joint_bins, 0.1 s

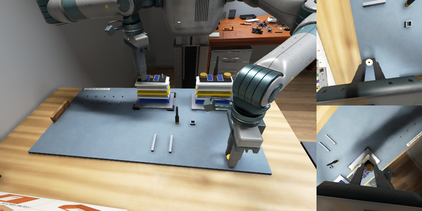R joints 92 47 -87 129 93 -92 133, 472 -205 1012, -1 0 -100, -79 -62 0, 37. L joints 83 17 -92 62 86 -83 -44, 748 122 888, 0 0 -100, -100 0 0, 23. Torso joints 732. Base. Camera 1049 -15 1344, -75 -17 -64, -15 98 -9

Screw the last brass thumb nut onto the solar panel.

130 128 130 128 131 126 128 73 129 129 128 130 128 127 129 30 128 128 128 128
